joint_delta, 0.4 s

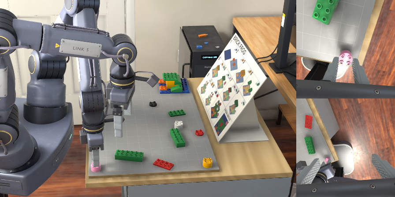R joints -21 15 -3 96 -19 76 24, 421 -162 287, 0 0 -100, 0 -100 0, 110. L joints -47 48 -2 117 -24 32 90, 296 -46 53, 0 0 -100, 38 -92 0, 29. Torso joints 467. Base. Camera 689 -1326 1031, -15 86 -49, 99 17 1

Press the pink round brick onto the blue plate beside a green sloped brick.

L503516501502479482473471 B500500500
